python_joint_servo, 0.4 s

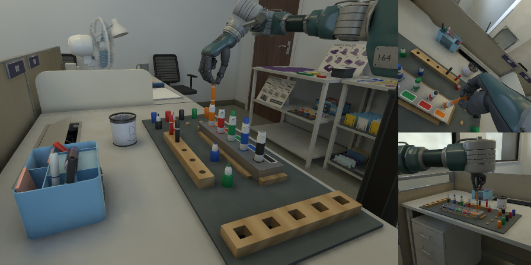R joints 94 76 -92 123 -116 68 -128, 499 -264 192, -1 -1 -100, 100 -1 -1, 3, tips 16 40 124, 22 58 123, 3 59 122, -10 40 66, -21 39 59. Torso joints 622. Base. Camera 840 393 304, -38 -85 -36, -92 40 3
arm.servo_j([1.648, 1.333, -1.601, 2.145, -2.031, 1.182, -2.234])
arm.gripper.move(0.003)
arm.move_thumb(0.016, 0.040, 0.124)
arm.move_index(0.022, 0.058, 0.123)
arm.move_middle(0.003, 0.059, 0.122)
arm.move_ring(-0.010, 0.040, 0.066)
arm.move_little(-0.021, 0.039, 0.059)
torso.move(0.622)
base.move(0.000, 0.000, 0.000)

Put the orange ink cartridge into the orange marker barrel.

arm.servo_j([1.634, 1.332, -1.607, 2.145, -2.049, 1.168, -2.226])
arm.gripper.move(0.000)
arm.move_thumb(0.015, 0.051, 0.121)
arm.move_index(0.021, 0.054, 0.122)
arm.move_middle(0.004, 0.053, 0.120)
arm.move_ring(-0.010, 0.040, 0.065)
